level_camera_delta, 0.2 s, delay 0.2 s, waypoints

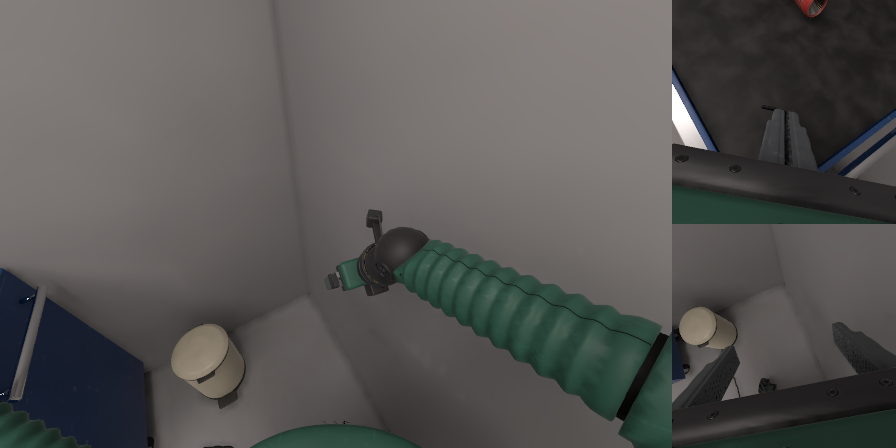R 42 488 336, -17 87 47, 94 0 34, 109. L -898 611 122, -59 79 14, 23 0 97, 3. Base. Head 0 44. Camera 1626, 0 70 72, 100 0 0

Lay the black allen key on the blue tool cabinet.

R502500500500500500500 L480528506501500501497 B500500500 E499500
